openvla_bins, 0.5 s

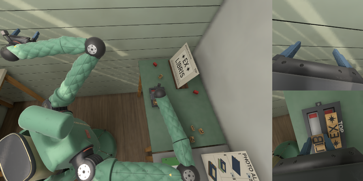R 175 58 1133, 1 14 99, 99 -12 1, 41. L -725 -392 851, 3 -85 52, 99 10 11, 110. Base. Camera 1947, 4 -46 -89

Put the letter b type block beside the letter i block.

127 134 135 128 128 128 3 128 128 128 128 128 128 255 128 128 128
